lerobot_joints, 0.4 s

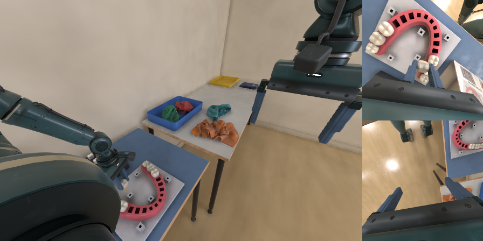R joints 125 11 -94 80 -56 98 -110, 417 6 493, 0 0 -100, 0 100 0, 110. L joints 10 116 -57 126 101 -33 122, 234 431 151, 6 -16 -98, -93 -38 0, 29. Torso joints 435. Base. Camera 103 52 645, 70 49 -52, 58 -82 0
{"right_j1.pos": 125.4, "right_j2.pos": 10.7, "right_j3.pos": -94.3, "right_j4.pos": 79.9, "right_j5.pos": -56.1, "right_j6.pos": 98.3, "right_j7.pos": -109.5, "right_grip.pos": 100, "left_j1.pos": 10.1, "left_j2.pos": 116.1, "left_j3.pos": -57.3, "left_j4.pos": 126.1, "left_j5.pos": 100.8, "left_j6.pos": -32.6, "left_j7.pos": 122.4, "left_grip.pos": 26, "t1.pos": 434.7, "forward.pos": 0.0, "left.pos": 0.0, "turn_left.pos": 0.0}

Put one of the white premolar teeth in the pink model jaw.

{"right_j1.pos": 125.4, "right_j2.pos": 10.7, "right_j3.pos": -94.3, "right_j4.pos": 79.9, "right_j5.pos": -56.1, "right_j6.pos": 98.3, "right_j7.pos": -109.5, "right_grip.pos": 100, "left_j1.pos": 5.8, "left_j2.pos": 117.4, "left_j3.pos": -58.8, "left_j4.pos": 135.7, "left_j5.pos": 81.9, "left_j6.pos": -26.5, "left_j7.pos": 145.1, "left_grip.pos": 23, "t1.pos": 434.6, "forward.pos": 0.1, "left.pos": -0.1, "turn_left.pos": 0.0}
